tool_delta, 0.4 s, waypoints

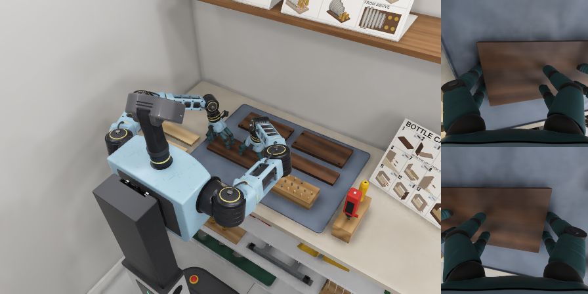R 45 1262 1192, -16 98 12, 78 20 -59, 92, tips 19 -53 131, 19 56 131, -19 56 131, -19 -52 131. L -94 1263 1298, 16 98 -12, 78 -20 -59, 93, tips 19 53 131, 19 -57 130, -19 -56 130, -19 53 131. Base. Camera 1291, -6 71 71, 100 8 0

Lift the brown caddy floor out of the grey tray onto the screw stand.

R500496501500500500485t500500500i500493501m500494501r500499500 L500504502499500500484t500501500i500509502m500509502r500500500 B500500500
